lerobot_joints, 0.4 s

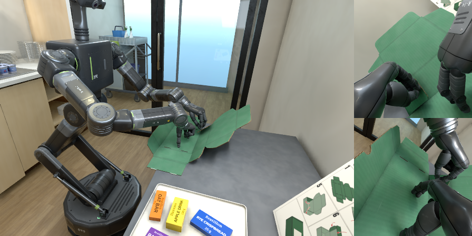R joints 62 24 -69 70 86 -57 -42, 543 -45 16, 1 2 -100, 25 97 2, 84, tips 12 -4 124, 23 96 126, 6 95 125, -10 41 65, -22 39 59. L joints 37 14 -38 87 7 -52 28, 618 60 54, 37 -11 -92, -89 24 -39, 0, tips 15 -41 124, 24 -50 125, 6 -49 125, -10 -42 60, -22 -40 55. Torso joints 299. Base. Camera 685 -903 557, -18 88 -43, 97 23 5
{"right_j1.pos": 62.2, "right_j2.pos": 23.9, "right_j3.pos": -68.7, "right_j4.pos": 69.7, "right_j5.pos": 86.0, "right_j6.pos": -57.2, "right_j7.pos": -42.3, "right_grip.pos": 88, "right_thumb_x.pos": 12.1, "right_thumb_y.pos": -4.0, "right_thumb_z.pos": 124.0, "right_index_x.pos": 23.2, "right_index_y.pos": 95.9, "right_index_z.pos": 125.5, "right_middle_x.pos": 6.4, "right_middle_y.pos": 94.6, "right_middle_z.pos": 125.0, "right_ring_x.pos": -9.6, "right_ring_y.pos": 40.6, "right_ring_z.pos": 65.1, "right_little_x.pos": -21.7, "right_little_y.pos": 39.1, "right_little_z.pos": 58.8, "left_j1.pos": 36.7, "left_j2.pos": 14.3, "left_j3.pos": -38.0, "left_j4.pos": 87.3, "left_j5.pos": 7.3, "left_j6.pos": -51.6, "left_j7.pos": 28.2, "left_grip.pos": 0, "left_thumb_x.pos": 15.2, "left_thumb_y.pos": -41.4, "left_thumb_z.pos": 124.0, "left_index_x.pos": 23.8, "left_index_y.pos": -49.9, "left_index_z.pos": 125.3, "left_middle_x.pos": 5.6, "left_middle_y.pos": -49.4, "left_middle_z.pos": 124.8, "left_ring_x.pos": -10.3, "left_ring_y.pos": -41.5, "left_ring_z.pos": 60.2, "left_little_x.pos": -21.7, "left_little_y.pos": -40.1, "left_little_z.pos": 54.7, "t1.pos": 298.5, "forward.pos": 0.0, "left.pos": 0.0, "turn_left.pos": 0.0}

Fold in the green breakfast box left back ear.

{"right_j1.pos": 61.4, "right_j2.pos": 23.9, "right_j3.pos": -68.8, "right_j4.pos": 69.3, "right_j5.pos": 86.2, "right_j6.pos": -56.8, "right_j7.pos": -42.9, "right_grip.pos": 86, "right_thumb_x.pos": 15.2, "right_thumb_y.pos": -1.2, "right_thumb_z.pos": 124.2, "right_index_x.pos": 23.1, "right_index_y.pos": 95.2, "right_index_z.pos": 125.5, "right_middle_x.pos": 6.7, "right_middle_y.pos": 96.2, "right_middle_z.pos": 125.5, "right_ring_x.pos": -9.6, "right_ring_y.pos": 40.7, "right_ring_z.pos": 65.2, "right_little_x.pos": -21.5, "right_little_y.pos": 39.1, "right_little_z.pos": 58.9, "left_j1.pos": 37.3, "left_j2.pos": 19.3, "left_j3.pos": -37.4, "left_j4.pos": 96.1, "left_j5.pos": 15.4, "left_j6.pos": -55.9, "left_j7.pos": 23.9, "left_grip.pos": 0, "left_thumb_x.pos": 15.6, "left_thumb_y.pos": -43.7, "left_thumb_z.pos": 122.3, "left_index_x.pos": 23.3, "left_index_y.pos": -49.1, "left_index_z.pos": 124.8, "left_middle_x.pos": 6.5, "left_middle_y.pos": -48.2, "left_middle_z.pos": 124.7, "left_ring_x.pos": -10.5, "left_ring_y.pos": -41.8, "left_ring_z.pos": 60.2, "left_little_x.pos": -21.3, "left_little_y.pos": -40.0, "left_little_z.pos": 54.7, "t1.pos": 298.2, "forward.pos": 0.1, "left.pos": 0.1, "turn_left.pos": 0.0}
